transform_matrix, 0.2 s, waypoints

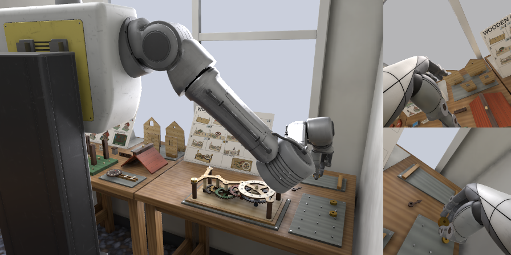R 535 -625 115, 0 -1 -100, 96 -26 1, 16, tips 16 33 134, 26 66 135, 7 64 135, -11 45 62. L 649 201 370, 0 0 -100, -100 0 0, 104, tips 9 10 133, 25 -112 135, 6 -113 135, -11 -113 131. Base. Camera -565 -525 607, 90 32 -29, 33 -94 -2
right matrix: 0.263 0.965 0.002 0.535 0.965 -0.263 -0.013 -0.625 -0.012 0.005 -1.000 0.115; gripper: 0.016; thumb: 0.016 0.033 0.134; index: 0.026 0.066 0.135; middle: 0.007 0.064 0.135; ring: -0.011 0.045 0.062
left matrix: 0.001 -1.000 -0.002 0.649 -1.000 -0.001 0.002 0.201 -0.002 0.002 -1.000 0.370; gripper: 0.104; thumb: 0.009 0.010 0.133; index: 0.025 -0.112 0.135; middle: 0.006 -0.113 0.135; ring: -0.011 -0.113 0.131
base: 0.000 0.000 0.000

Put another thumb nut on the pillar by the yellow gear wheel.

right matrix: -0.009 1.000 -0.001 0.536 1.000 0.009 0.000 -0.564 0.000 -0.001 -1.000 0.123; gripper: 0.002; thumb: 0.017 0.048 0.129; index: 0.024 0.056 0.133; middle: 0.007 0.060 0.133; ring: -0.011 0.046 0.061
left matrix: 0.001 -1.000 -0.001 0.649 -1.000 -0.001 0.001 0.202 -0.001 0.001 -1.000 0.370
base: 0.000 0.001 0.000
